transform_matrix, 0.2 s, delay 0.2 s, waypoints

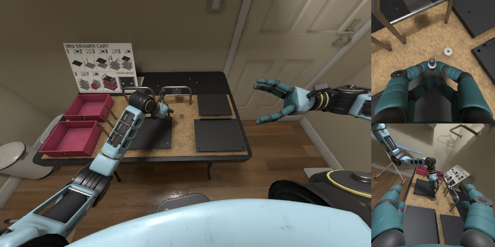R 365 -315 307, 33 93 -16, 90 -25 36, 112, tips 19 -66 131, 19 66 131, -19 66 131, -19 -66 131. L 558 2 95, 42 -34 -84, -63 -78 0, 7, tips 19 10 130, 19 -13 132, -19 -5 130, -19 5 130. Base. Camera 124 -16 600, 57 -11 -82, -19 -98 0
right matrix: -0.296 0.897 0.328 0.365 0.265 -0.253 0.931 -0.315 0.918 0.362 -0.163 0.307; gripper: 0.112; thumb: 0.019 -0.066 0.131; index: 0.019 0.066 0.131; middle: -0.019 0.066 0.131; ring: -0.019 -0.066 0.131
left matrix: 0.653 -0.630 0.421 0.558 -0.531 -0.777 -0.339 0.002 0.540 -0.002 -0.842 0.095; gripper: 0.007; thumb: 0.019 0.010 0.130; index: 0.019 -0.013 0.132; middle: -0.019 -0.005 0.130; ring: -0.019 0.005 0.130
base: 0.000 0.000 0.000

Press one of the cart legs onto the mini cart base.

right matrix: -0.297 0.897 0.328 0.364 0.265 -0.253 0.930 -0.316 0.917 0.363 -0.163 0.307
left matrix: 0.655 -0.630 0.419 0.558 -0.530 -0.777 -0.339 0.002 0.539 0.000 -0.843 0.098; gripper: 0.000; thumb: 0.019 -0.012 0.118; index: 0.019 0.022 0.111; middle: -0.019 0.022 0.111; ring: -0.019 -0.023 0.111
base: 0.000 -0.001 0.000
